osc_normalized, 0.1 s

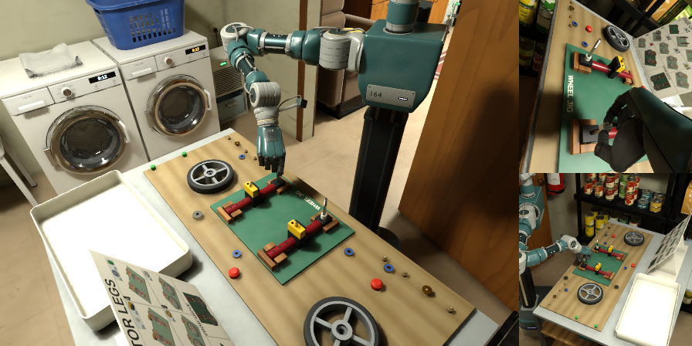R 387 -215 84, 0 0 -100, 82 57 0, 4, tips 18 33 107, 18 58 109, 6 45 63, -10 43 56, -22 42 51. Base. Camera 1060 118 703, -67 -39 -64, -47 88 -5

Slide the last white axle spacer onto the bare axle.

[-0.004, -0.002, -0.018, 0.000, 0.000, 0.000, 1.00, 0.000, 0.000, 0.000, 0.000, 0.000, 0.000, 0.000, 0.000, 0.000, 0.000, 0.000, 0.000, 0.000, 0.000, 0.000, 0.000, 0.000, 0.000]
